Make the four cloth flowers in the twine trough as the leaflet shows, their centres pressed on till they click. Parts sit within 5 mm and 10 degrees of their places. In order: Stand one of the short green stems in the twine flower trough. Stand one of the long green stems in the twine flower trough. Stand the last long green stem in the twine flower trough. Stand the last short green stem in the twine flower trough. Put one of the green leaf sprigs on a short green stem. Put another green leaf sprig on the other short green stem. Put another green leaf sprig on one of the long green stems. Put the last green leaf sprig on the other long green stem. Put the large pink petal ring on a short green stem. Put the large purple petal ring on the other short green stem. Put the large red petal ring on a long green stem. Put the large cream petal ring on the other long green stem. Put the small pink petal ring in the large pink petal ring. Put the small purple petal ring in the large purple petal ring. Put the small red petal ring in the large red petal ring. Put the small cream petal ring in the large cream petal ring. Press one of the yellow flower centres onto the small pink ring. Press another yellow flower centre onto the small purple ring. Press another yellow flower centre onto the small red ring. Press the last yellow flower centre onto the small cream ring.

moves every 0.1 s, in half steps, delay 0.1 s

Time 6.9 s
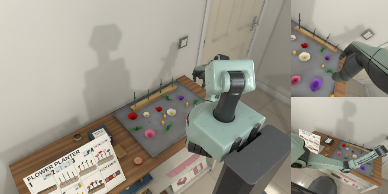C542 R580743550500600500451500587038t520515649i520592650m508553590r487548580e582743466

R375526525500514502500t500510500i501489500
R375526525500514500500t500510500i501494500
R375524525502514500500t500510500i501494500
R375526525502514500500t500503500i500498500
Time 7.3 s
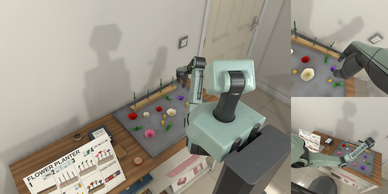C542 R553749555500600499462501592020t520527649i521581650m508552589r487548580e564748466

R375526525502512500500t500508498i501488498m500500499r500500498
R375526525502510500500t500502500i500499500m500500501r500500499
R377526525500510500500t500504500m500500501
R387522523500508500500t500508498i500495498m500500499r500500499
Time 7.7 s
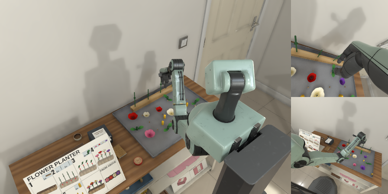C542 R522755562500600499471501596012t520533649i521576650m508552590r487548579e544748466

R405518519502506500500t500502500i500501500m500500499r500500501
R434514514i499503500
R460508509i499505501m500500501
R480502505
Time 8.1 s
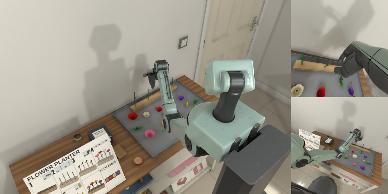C542 R507759565500600499474501597010t520536649i521576650m508553589r487548580e536746466

R494500502
hold
hold
R498508504500502500500
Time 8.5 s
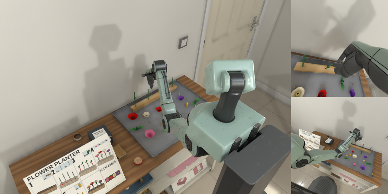C542 R505759565500600500474500596010t520535649i521577650m508552590r487548580e535746466

R494520508
R486538514
R484550518
R488552512
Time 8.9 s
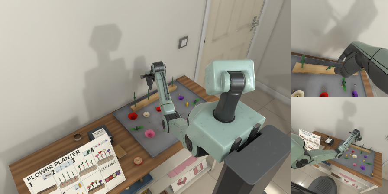C542 R503766568500600499475501597010t520535649i521577650m508553590r487548580e534746465

R494546504
R498536500
R500526500
R500512500
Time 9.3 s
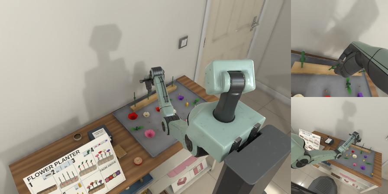C542 R502774568500600499475501597010t520535649i521577650m508553590r487548580e534748464

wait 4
R498500500
hold
hold
hold
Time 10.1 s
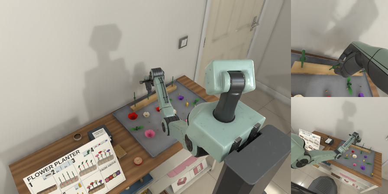C542 R502775568500600500475500597010t520535649i521577650m508553590r487548580e534749463

Rt500505500i500498500
Rt500506500i501496500
Rt500506500
Rt500505500i501496500
Rt500504500i500496500
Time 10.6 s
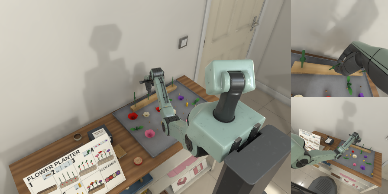C542 R502775568500600500475500597003t520541649i522573650m508552590r487548580e534749463

Rt500504500i500496500
Rt500505500i500496500
Ri500496500
Ri500498500
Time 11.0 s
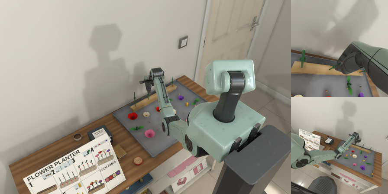C542 R502775568500600500475500597000t520546649i522569650m508552590r487548580e534749463

Rt500503499i501497499m500500499r500500499
Rm500500496r500500497
Rt500505498i501495498r500500496
Ri500495499m500500496r500500496
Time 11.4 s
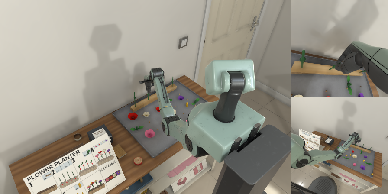C542 R502775568500600500475500597000t520547649i522568650m508553587r487549578e534749463

Rm500500496
Rr500501498
R500496498
R500492498
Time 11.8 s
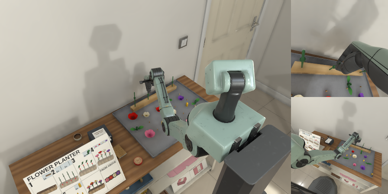C542 R502775568500600500475500597000t519547649i522568650m508553583r487549574e534749463

R502482498
R502470498
R500462500
R500456500
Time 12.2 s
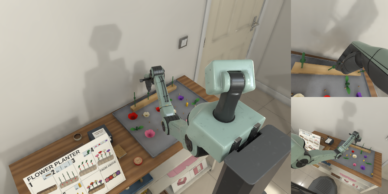C542 R502769568500600500475500597000t519547649i522568650m508553583r487550574e534747465

R500460500500500500500
R500472500
R500484500
hold
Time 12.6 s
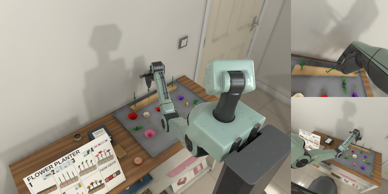C542 R502763568500600500475500597000t519547649i522568650m508553583r487550574e534745466

hold
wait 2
R494496494
R488492486500498500500
R479486473500496500500
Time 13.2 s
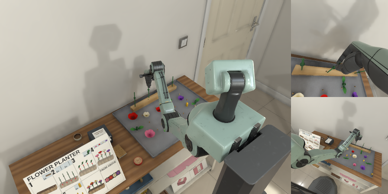C542 R502762568500600500475500597000t519547649i522568650m508553583r487550574e533745466

R471480463500494500500
R461474445500490500500
R454470429500486502500
R446472413498480502500
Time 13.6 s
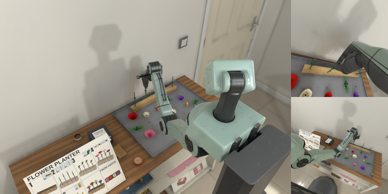C542 R495758559500600501470499595000t519547649i522568650m508553583r487550574e531748463

R443474400498474500500
R441480392498470500500
R439484390498468502500t502504499r500500499
R437486390498466502500
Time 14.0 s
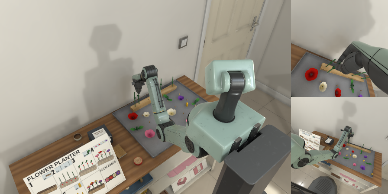C542 R481752535499600501451498587000t519547649i522568650m508553583r487550574e525756453

R433490392498462502500
R427492396496460502500
R421492402496458502500
R414492410498456504500
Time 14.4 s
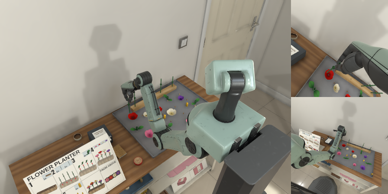C542 R466749512497600501428497570000t521547649i522568650m508553583r487550573e519759446

R408492416498456504500
R402492419498454504500
R398492425498454504500
R396492429498454504500
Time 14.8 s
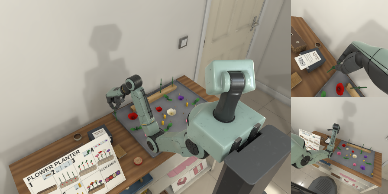C542 R449748496495600499411496546000t521547649i522568650m508553583r487550573e513758443

R394490433500454504500
R392490435500454504500
R390488437498454504500
R388488437500454504500
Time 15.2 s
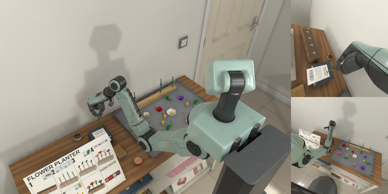C542 R423746479495600497400495508000t521547649i522568650m508553583r487550573e498750441

R390488437500456506500t500504499
R392488435500458506500
R394486433500458506500
R398486427500460506500
